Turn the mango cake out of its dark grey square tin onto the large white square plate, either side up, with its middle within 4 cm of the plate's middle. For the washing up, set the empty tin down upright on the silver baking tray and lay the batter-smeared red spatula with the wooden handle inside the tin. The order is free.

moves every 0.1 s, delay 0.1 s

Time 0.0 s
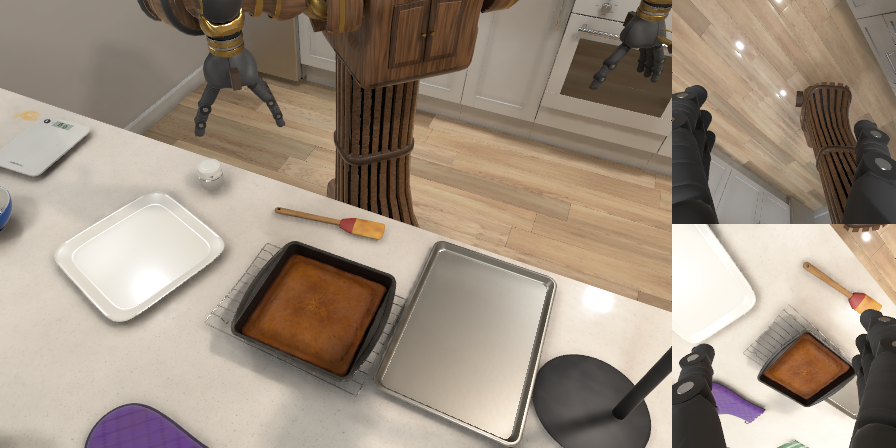C547 R454646450500600500594500534126t500425645i523574647m500574647r477574647e409617517 L665662515500600500406500466126t500576645i523426647m500426647r477426647e663562591

hold
R500498500e500498500 L500498500
R500493500e500494500 L500493500e500494500
R500487500e500488500 L500487501e500488500
R500481501e500481500 L500482501e500482500
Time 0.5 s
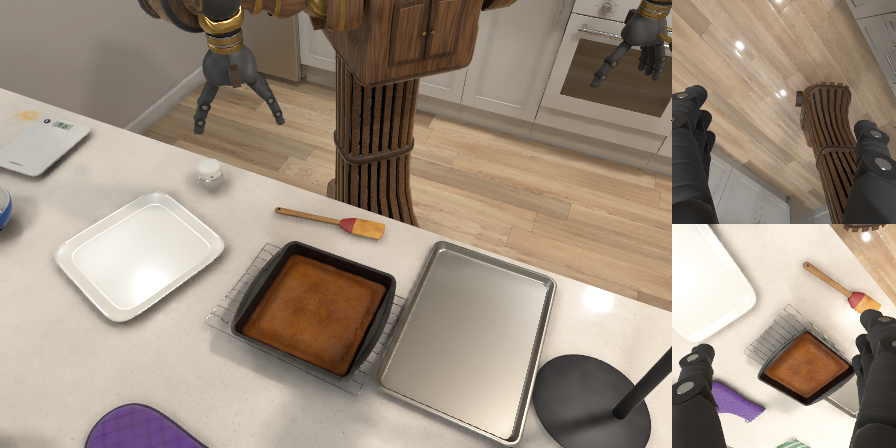C547 R454643450500600500594500534126t500425645i523574647m500574647r477574647e409615517 L665660515500600500406500466126t500576645i523426647m500426647r477426647e662561591

R500476501e501468504 L500477501e499478501
R500474500e501460506 L500474500e498477501
R500475500e501465504 L500475500e498478501
R501478500e500476501 L500478500e499479501
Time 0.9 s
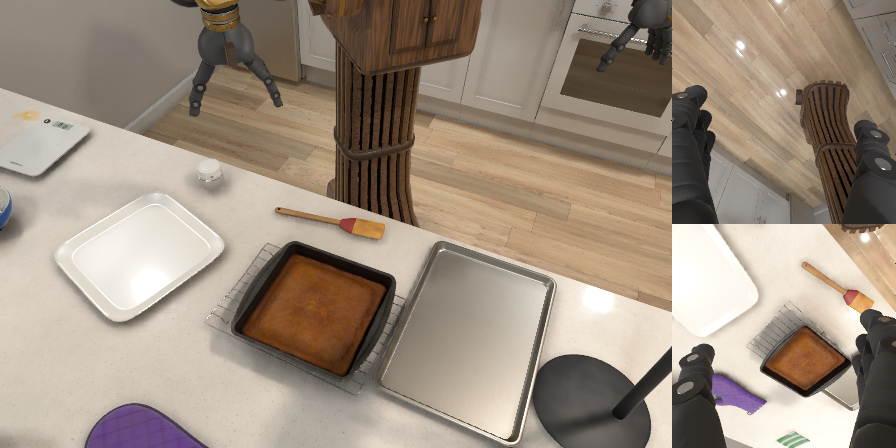C547 R453633450500600500594500534126t500425645i523574647m500574647r477574647e409602519 L665650515500600500406500466126t500576645i523426647m500426647r477426647e662552591

R500480500e500481500 L500479500e500480500
R500480500e500480500 L500479500e500480500
R500479500e500479500 L500479500e500480500
R500479500e500481500 L500480500e500480500
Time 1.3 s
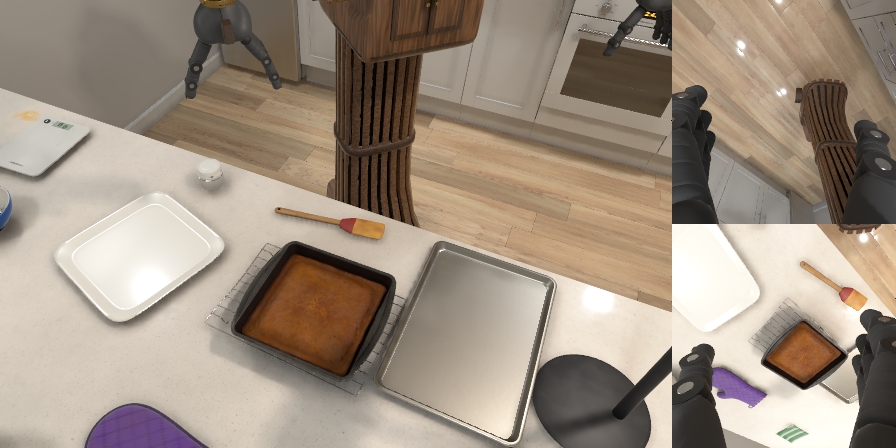C547 R454624450500600500594500534126t500425645i523574647m500574647r477574647e409591519 L665640515500600500406500466126t500576645i523426647m500426647r477426647e662543591

R500480501e500482499 L500481501e500480499
R500480500e500480500 L500480501e500480500
R500480500e500480500 L500480500e500480500
R500480500e500481500 L500480500e500480500
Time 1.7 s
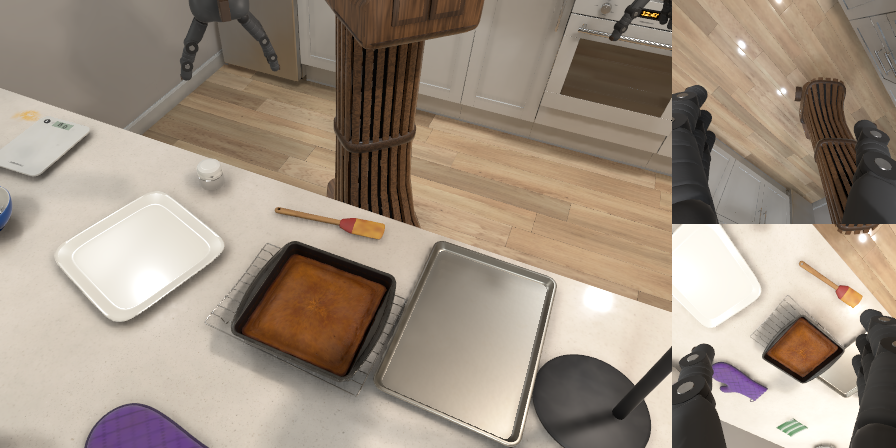C547 R454616450500600500594500534126t500425645i523574647m500574647r477574647e409582519 L665633516500600500406500466126t500576645i523426647m500426647r477426647e662534591

R500480500e500481500 L500480500e500480500
R500482500e499487498 L500482500e501481499
R500487501e498505492 L500487500e503483498
R500494501e499508494 L499493501e502491499
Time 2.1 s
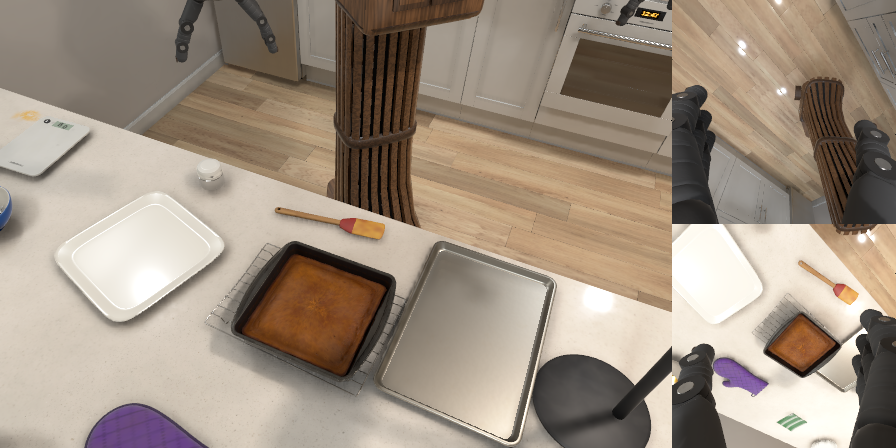C547 R454607450500600500594500534126t500425645i523574647m500574647r477574647e409575519 L665623515500600500406500466126t500576645i523426647m500426647r477426647e662525591

Re500502498 L499498500e501498500
R499500500 L500500500
hold
hold
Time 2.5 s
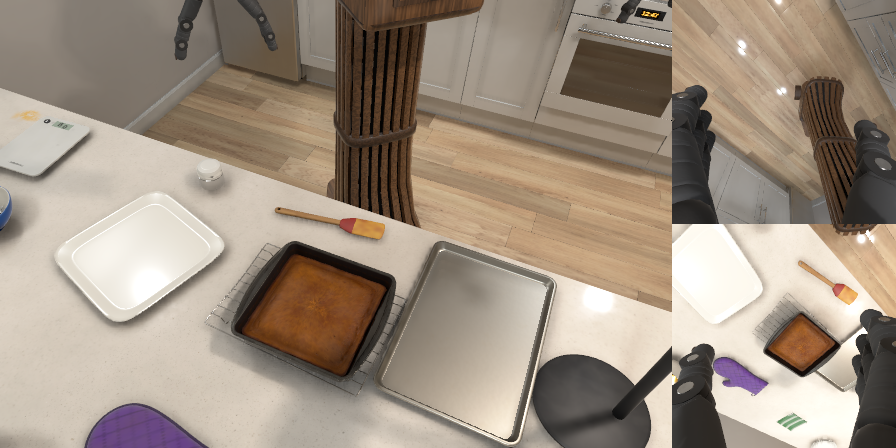C547 R453606450500600500594500534126t500425645i523574647m500574647r477574647e409577517 L665623515500600500406500466126t500576645i523426647m500426647r477426647e663523591

R505512492503509493500t500501500i500499500m500499500r500499500
R510526481506518486500t500510500i500490500m500490500r500490500
R512536473509525481500t500512500i500488500m500488500r500488500
R513541469509529479500t500511500i500489500m500489500r500489500
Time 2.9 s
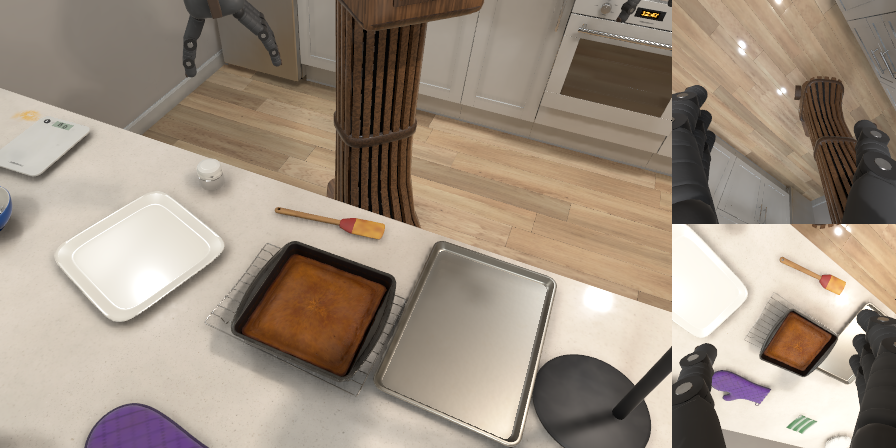C547 R456612447511599504597489521126t500427645i523571647m500571647r477571647e409575517 L665623516500600500406500466126t500576645i523426647m500426647r477426647e663523591

R514544468509531478500t500508499i500490499m500490499r500490499
R516545469509531478500t500507499i500489499m500489499r500489499
R516545471509532479500t500506500i500489500m500489500r500489500
R515545473508533479500t500507500i500488500m500488500r500488500
